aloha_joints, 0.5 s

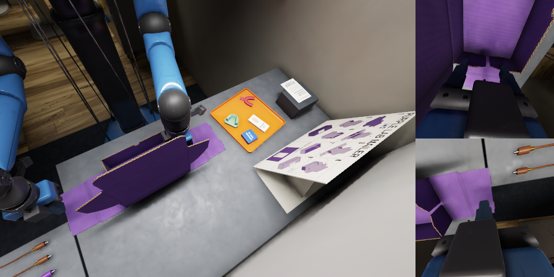R joints 9 10 89 1 -97 -10, 505 -281 79, 5 1 -100, 2 -100 -1, 0. L joints -16 14 86 0 -100 -74, 504 96 87, 1 0 -100, -100 0 -1, 74. Torso joints 829. Base. Camera 764 -6 678, -36 30 -88, 52 85 8
[-0.275, 0.239, 1.503, -0.004, -1.738, -1.293, 0.78, 0.161, 0.183, 1.552, 0.020, -1.692, -0.182, 0.00, 0.829, 0.000, 0.000, 0.000]

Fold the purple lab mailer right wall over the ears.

[-0.274, 0.239, 1.477, 0.001, -1.723, -1.292, 0.79, 0.238, 0.237, 1.425, 0.005, -1.661, -0.259, 0.00, 0.828, 0.000, 0.000, 0.000]
